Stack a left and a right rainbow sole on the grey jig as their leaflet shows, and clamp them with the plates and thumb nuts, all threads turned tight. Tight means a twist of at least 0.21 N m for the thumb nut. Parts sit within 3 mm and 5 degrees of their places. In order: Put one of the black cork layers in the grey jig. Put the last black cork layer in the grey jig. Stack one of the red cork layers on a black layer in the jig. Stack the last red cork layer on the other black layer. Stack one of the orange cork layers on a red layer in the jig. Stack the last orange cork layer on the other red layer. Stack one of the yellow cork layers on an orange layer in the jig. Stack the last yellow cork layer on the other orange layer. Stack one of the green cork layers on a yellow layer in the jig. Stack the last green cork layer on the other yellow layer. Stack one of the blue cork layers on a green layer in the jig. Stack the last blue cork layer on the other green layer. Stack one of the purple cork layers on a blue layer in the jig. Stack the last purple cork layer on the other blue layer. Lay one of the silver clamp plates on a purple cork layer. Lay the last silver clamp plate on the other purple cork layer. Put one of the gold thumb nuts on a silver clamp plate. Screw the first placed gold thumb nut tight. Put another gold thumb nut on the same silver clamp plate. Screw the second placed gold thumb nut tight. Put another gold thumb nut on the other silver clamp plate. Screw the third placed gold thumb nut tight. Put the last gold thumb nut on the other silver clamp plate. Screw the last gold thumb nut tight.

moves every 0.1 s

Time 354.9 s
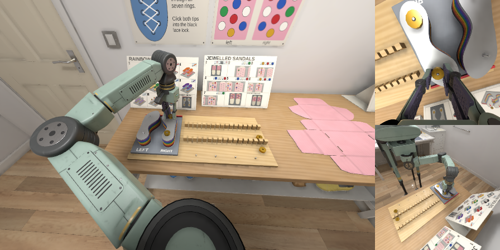C545 R480602368500600500410500543025e429562297 E503545

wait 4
R499497500
hold
hold
R499497500500498500510
R499498500500493500509
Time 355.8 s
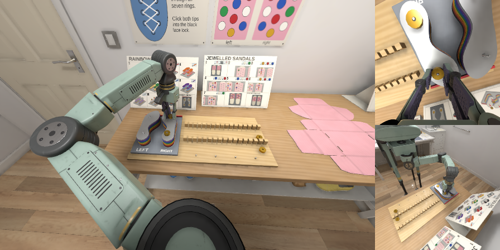C545 R480602368500600500409500541026e428562297 E503545

R499498500500474500500
R500498500500455500500
R501499499500445500500e502485497
R501501500500442500500
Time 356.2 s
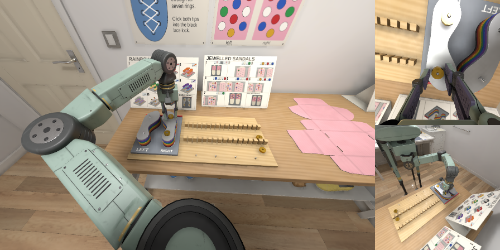C545 R480601368500600500403500477034e429559296 E503545

R500500500500442500500
R500500500500444499500
R499500500500443499500
R500500499500444500500
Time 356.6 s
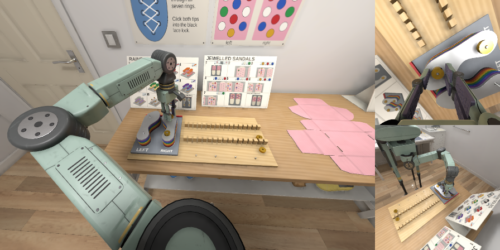C545 R480602369500600500452500412034e430553294 E503545

R500500500500444500500
R500500500500443500500
R500500500500443500500e502493498
R500499500500442500500
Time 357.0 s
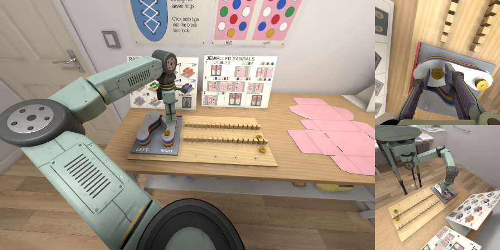C545 R480601368500600500533500406034e431548293 E503545

R500500500500443500500e500501500
R500500500500443500500e498504500
R500500500500443500500e499501500
R500500500500444500500e499502500
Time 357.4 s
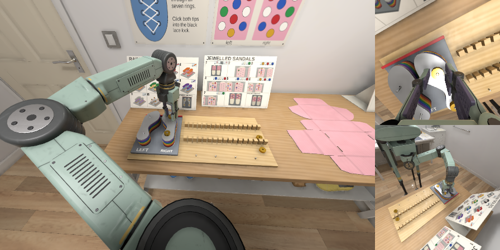C545 R480602368500600500592500461034e431548293 E503545

R500500500500443500500
R500500500500443500500e500500500
R500499500500444500500e499501500
R500500500500444500500e500500500
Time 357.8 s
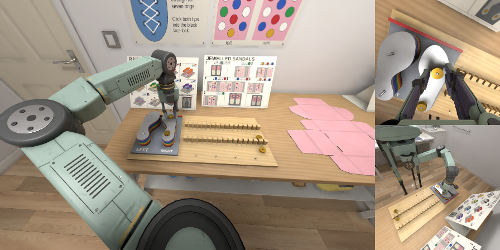C545 R480602369500600500591500542034e431548293 E503545

R500501500500444500500e500502501
R500500500500443500500
R500500500500444500500e499503501
R500500500500442500500e499502500
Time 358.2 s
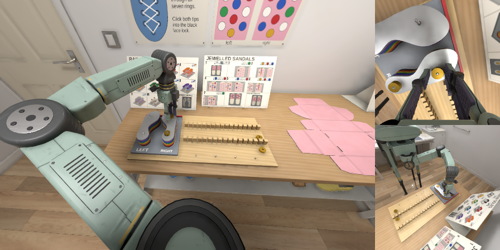C545 R480602369500600500529500596034e431548293 E503545

R500501500500443500500
R500500500500444500500e501498500
R500499500500444500500e500501501
R500500500500447500466
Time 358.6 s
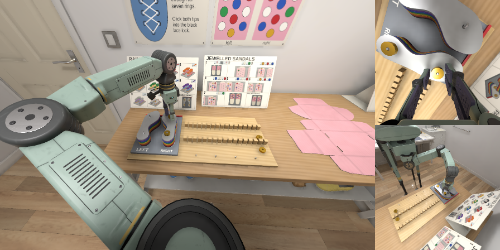C545 R480602368500600500449500586034e431547293 E503545

R500500500500469500500
R500499499500494500500
R500500500500524500500
R500500500500546500500
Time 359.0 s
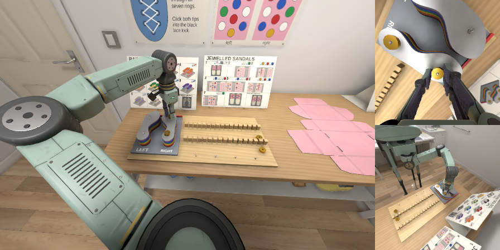C545 R480602368500600500454500589026e431546292 E503545

R500500500500556500500
R500500500500556500500e496519506
R500500500500557500500
R500500500500557500500
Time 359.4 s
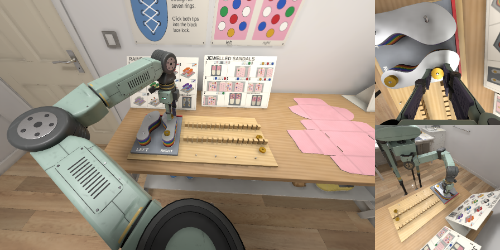C545 R480601368500600500534500594025e429553294 E503545

R500500500500557500500
R500500500500558500500
R500500500500557500500e500504502
R500500500500557500500e501498501
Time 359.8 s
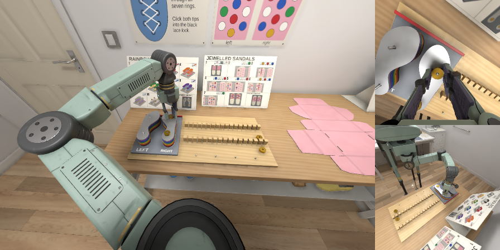C545 R480602368500600500593500537025e429557296 E503545

R500500500500556500500
R500500500500558500500
R500500500500557500500e501497500
R500499500500557500500
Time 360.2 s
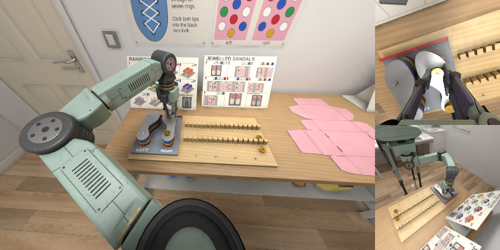C545 R480602368500600500589500455025e429558296 E503545

R500499500500556500500e501500501
R500499500500557500500e501495499
R500499500500556500500
R500499500500557500500
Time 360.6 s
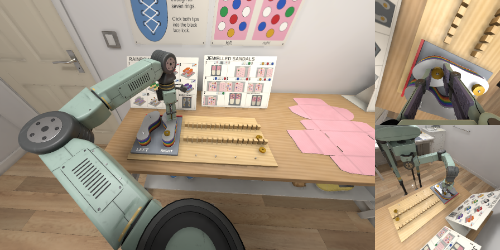C545 R480602368500600500527500404025e429557296 E503545

R500499500500556500500e501498500
R500499500500557500500e501494499
R500499500500558500500
R500499500500557500500e500500500
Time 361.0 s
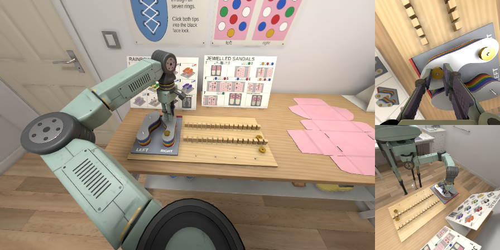C545 R480602368500600500447500415025e429558296 E503545

R500499500500556500500e500496498
R500499500500558500500
R500499500500558500500e500500500
R500499500500556500500e500496498
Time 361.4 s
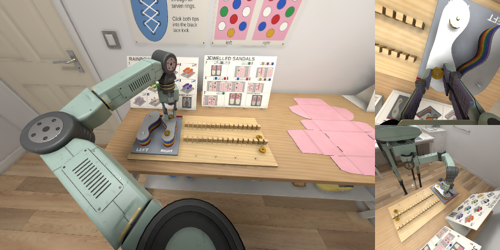C545 R480602368500600500401500483025e429558296 E503545

R500499500500556500500
R500499500500554500500
R500499500500534500500
hold
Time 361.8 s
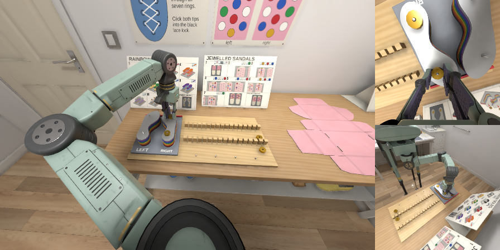C545 R480602368500600500410500543025e429560297 E503545

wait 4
R500500500
hold
hold
R500500500500498500510
R500501500500493500509
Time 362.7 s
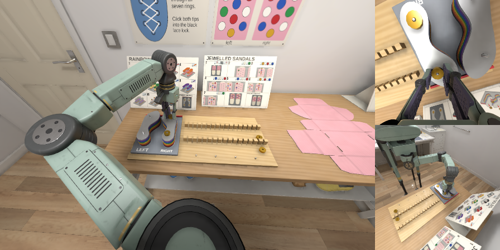C545 R480602369500600500409500541027e429560297 E503545

R500501500500475500500
R500500500500455500500
R500499500500444500500e501486495
R500500500500443500500
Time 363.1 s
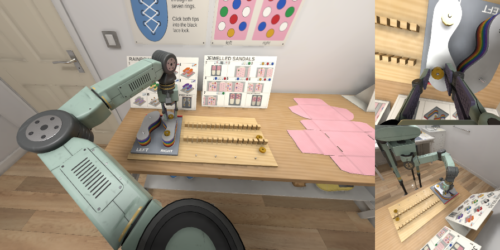C545 R480602369500600500403500477034e429556296 E503545

R500500500500443500500
R500500500500444500500
R500500500500443500500
R500500500501443500500e504482494
